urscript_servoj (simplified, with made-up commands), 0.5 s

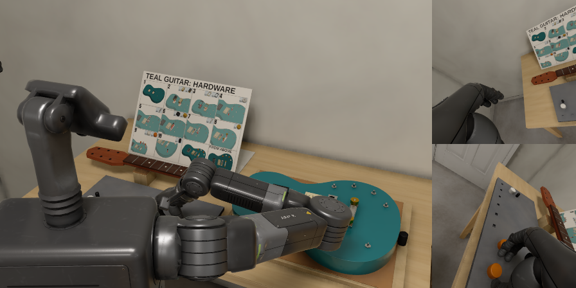R joints 64 57 -63 135 63 -67 24, 371 -117 33, 0 0 -100, 63 78 0, 36, tips 14 22 124, 24 72 125, 6 72 125, -10 40 66, -21 39 59. L joints 138 51 -68 94 96 -115 46, 389 269 460, 1 -1 -100, -100 0 -1, 96, tips 15 12 123, 21 -106 124, 4 -106 125, -13 -107 122, -28 -104 102. Torso joints 226. Base. Camera -529 -263 817, 86 2 -51, 1 -100 -2
right: servoj([1.1149, 0.9879, -1.1034, 2.3585, 1.0935, -1.1715, 0.4130])
right: rq_move(160)
right: set_thumb([0.014, 0.022, 0.124])
right: set_index([0.024, 0.072, 0.125])
right: set_middle([0.006, 0.072, 0.125])
right: set_ring([-0.010, 0.040, 0.066])
right: set_little([-0.021, 0.039, 0.059])
left: servoj([2.4164, 0.8846, -1.1877, 1.6403, 1.6717, -2.0110, 0.7951])
left: rq_move(0)
left: set_thumb([0.015, 0.012, 0.123])
left: set_index([0.021, -0.106, 0.124])
left: set_middle([0.004, -0.106, 0.125])
left: set_ring([-0.013, -0.107, 0.122])
left: set_little([-0.028, -0.104, 0.102])
set_torso([0.226])
set_base([0.000, 0.000, 0.0000])

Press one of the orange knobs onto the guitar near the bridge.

right: servoj([1.0762, 0.9894, -1.1224, 2.3475, 1.0478, -1.1406, 0.4044])
right: rq_move(161)
right: set_thumb([0.015, 0.022, 0.124])
right: set_ring([-0.010, 0.040, 0.065])
set_base([0.000, 0.000, 0.0001])
